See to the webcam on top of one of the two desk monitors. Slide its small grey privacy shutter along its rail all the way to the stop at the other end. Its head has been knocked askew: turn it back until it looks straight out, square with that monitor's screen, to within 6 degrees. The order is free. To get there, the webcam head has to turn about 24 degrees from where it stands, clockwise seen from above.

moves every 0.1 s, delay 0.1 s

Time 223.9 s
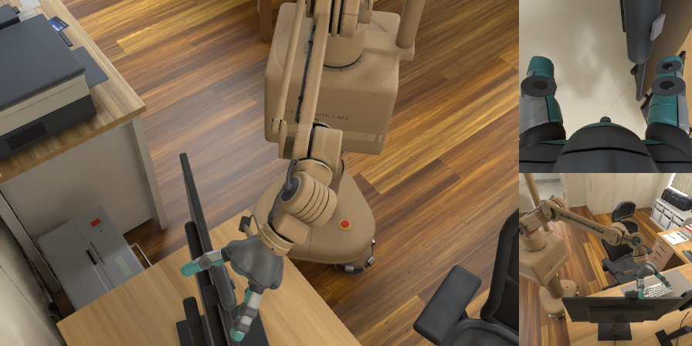C554 R483728356440564453579538452133t500420620i570541619m430540620e535684489

R518486522
R513481532
R507477539
R504475542
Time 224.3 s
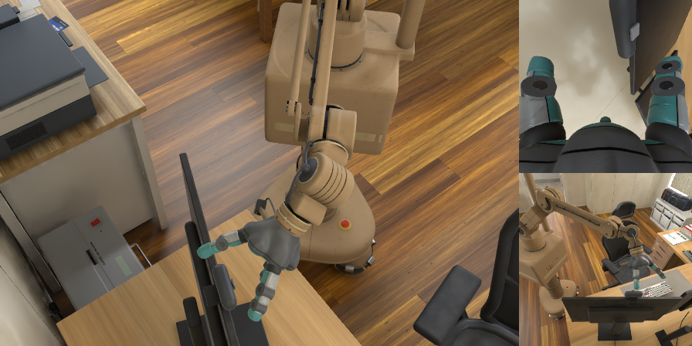C554 R490723364439564453579539452133t500420620i570540620m430540620e538673497

R504475542
R504476540
R503477538
R502481532
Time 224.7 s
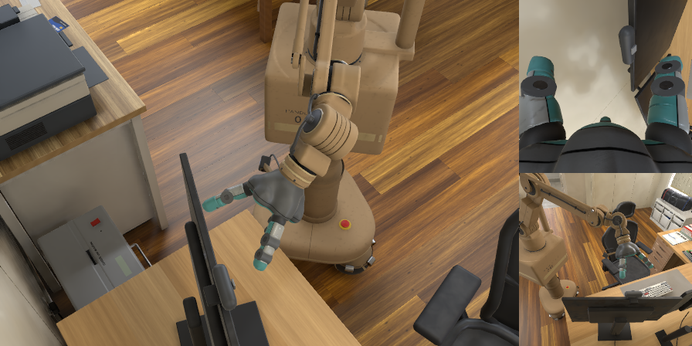C554 R492713381440564452579538452133t500420620i570540620m430540620e541659513

R502485524
R501491514
R501495508
hold
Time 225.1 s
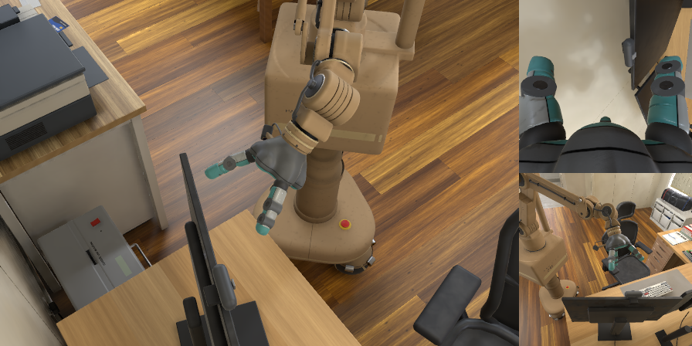C554 R493707392440564453579538452133t500420620i570540620m430540620e542653523

hold
hold
hold
hold
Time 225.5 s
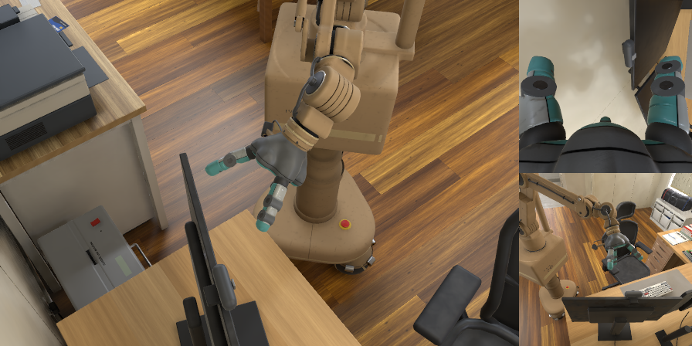C554 R493707392440564453579538452133t500420620i570540620m430540620e542653524

hold
hold
hold
hold
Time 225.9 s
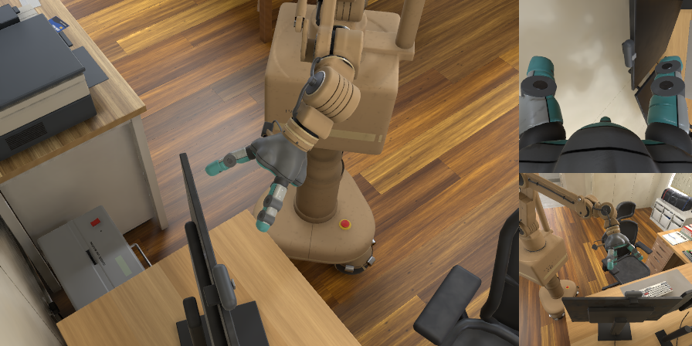C554 R493707392440564453579538452133t500420620i570540620m430540620e542653524

hold
hold
hold
hold
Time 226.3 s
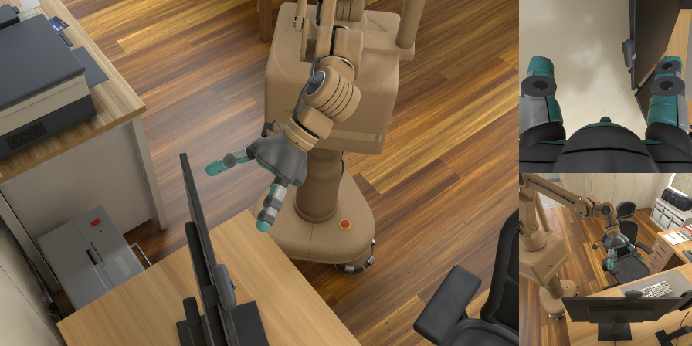C554 R493707392440564453579538452133t500420620i570540620m430540620e542653524

done
